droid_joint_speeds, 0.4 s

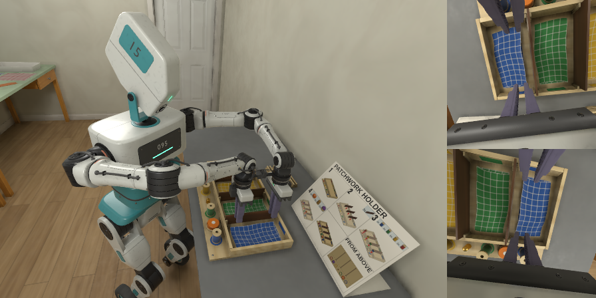R joints 104 -9 -107 70 106 -79 29, 452 97 85, 5 -4 -100, 73 -68 6, 15. L joints 98 36 -101 80 98 -81 -90, 555 206 84, 5 -5 -100, -73 68 -7, 15. Torso joints 322. Base. Camera 714 -485 803, -44 72 -53, 83 56 7

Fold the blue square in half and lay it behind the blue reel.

[0.04, 0.04, 0.08, -0.03, 0.06, -0.07, -0.06, 0.88, 0.11, -0.09, -0.05, -0.12, 0.11, -0.12, -0.05, 0.88, 0.000, 0.000, 0.000, 0.000]
